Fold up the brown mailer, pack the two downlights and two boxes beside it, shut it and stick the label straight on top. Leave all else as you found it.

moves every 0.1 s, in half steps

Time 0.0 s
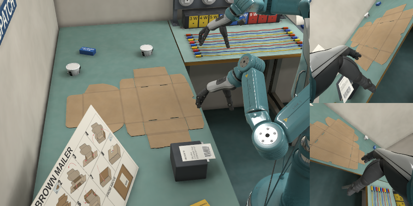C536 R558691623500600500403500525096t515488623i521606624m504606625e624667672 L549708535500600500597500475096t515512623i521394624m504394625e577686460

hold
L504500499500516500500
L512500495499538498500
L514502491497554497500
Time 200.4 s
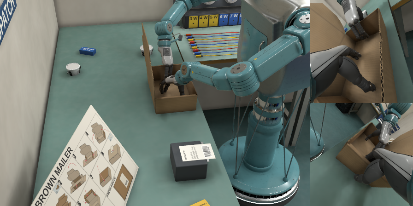C536 R507740640493600504510505401025t515527624i521567626m504566625e542672719 L514743600498600501568503426096t516511622i521394624m504394625e567672523

R498476500496500499500
R498442501490500500500
R495418505486500497500
R494414507487500495500
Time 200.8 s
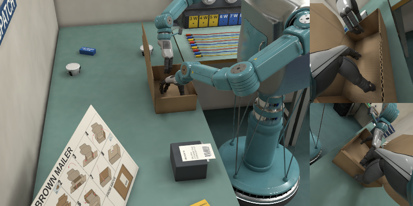C536 R507729640493600498510499401025t515527624i521567626m504566625e544668723 L514743600498600501568503426096t516511622i521394624m504394625e567672523

R495438505491500496500
R498474501
hold
Lm501508502
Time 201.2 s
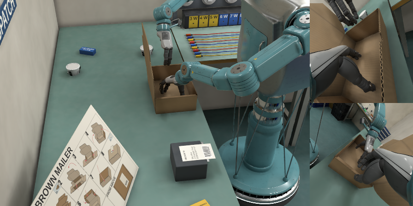C536 R507721641495600494510495401025t515527624i521567626m504566625e544666725 L514743600498600501568503426096t516511622i521394624m504394625e567672523

Ri500498500
Rt501504501i500494500m500496501
R498504501
Rt500505500i500494500m500495500
Rt500506500i500494500m500494500 Lm500508503
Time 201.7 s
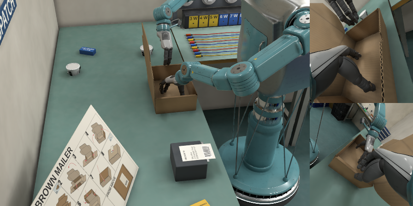C536 R507721641495600494510495401016t515531625i521561626m504562626e545666725 L514743600497600501568503427096t516511622i521394624m504394625e567672523

Rt500506500i500494500m500494500
Rt500505500i500493500m500495500
Rt500505500i500493500m500494500
Rt500505499m500494499
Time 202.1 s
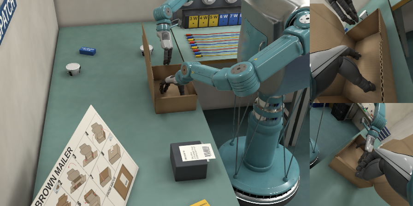C536 R507721641495600494510495401002t515537625i521553626m504555626e545666725 L514743600497600502568503427096t516511622i521394624m504394626e568672523

Rt500506500
R496504499t500503499i500498499m500499499
Rt500505499i500498499m500499500 Lm500507501
R498504500m500499500
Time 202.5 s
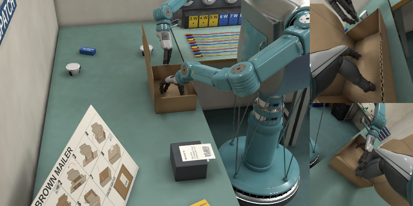C536 R507722641495600494510495401000t515539625i521549625m504551625e544666724 L514743600497600502568503427096t516511622i521394624m504394626e568672523

Rt501505498
Rt501504499m500499500
R498502501t501505499
hold
Rt501504499i500501500
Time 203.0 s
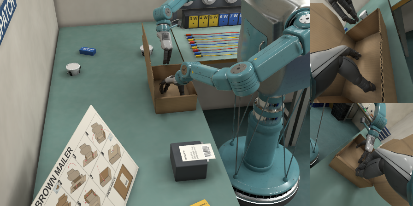C536 R507722641495600494510495401000t514539625i521548625m504550625e545666725 L514743600498600501568503427096t516510622i521394624m504394625e567672523

R498502500
Rt501503499i500502500
R500504498
R503508495
R504512493i500501500
R501514496t501504498
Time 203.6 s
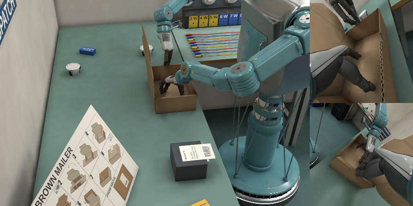C536 R507723640495600494510495401000t514539625i521548625m504549624e545667724 L514743600498600501568503427096t516510622i521394624m504394625e567672523

R500516502
R499520506t501505498m500500501
R498526508t501509497i500499499 Lm500508502
R498532510t503524490i499489494m500495498
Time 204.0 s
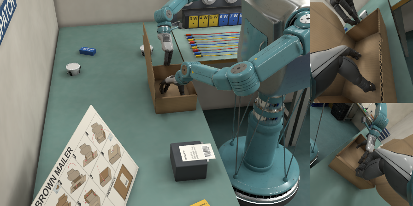C536 R507724640494600493510494401000t514539624i521547624m505547623e545667724 L514743600498600501568502427096t516510622i521394624m504393625e567672524

R497534512t505537481i498480489m500491496
R499534512t506540477i495476485m501491495
Rt506539478i494475485
hold
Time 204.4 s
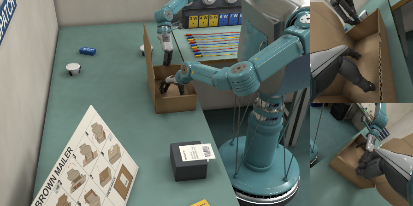C536 R507724640494600493510493401000t514544623i522549625m503545622e545667725 L514743600498600501568502427096t516510622i521394624m504393625e567672524

hold
Rm502493496
hold
R501524506t506533481i496474485m502494497 Lm500509503
R499504504t503515492i498490494m500505500e496492499
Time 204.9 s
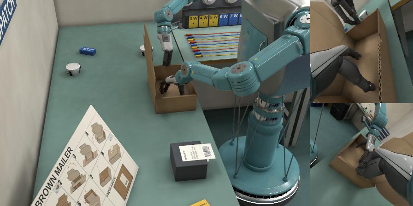C536 R507724641495600493509494401000t514545623i522549625m503545622e545667725 L514743600497600501568503426096t516510622i521394624m504393625e567672524

R500480502t502488500i500514500m500525504
R498450501t502470502i502529500m500533503 Lm500509502
R498438501500498500500t501468503i501527501m501522502
R498462500t500479501i499518500m501514500
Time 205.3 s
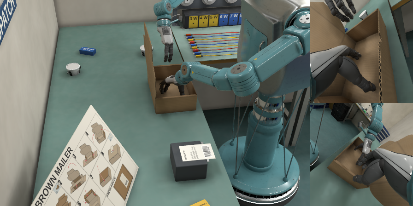C536 R507714641495600494510495401043t515518625i522577626m503575626e545663726 L514743600497600502568503426096t516511622i521394624m504394626e567672523

R498488500
hold
hold
R495494540t500501500i500499500m500499500
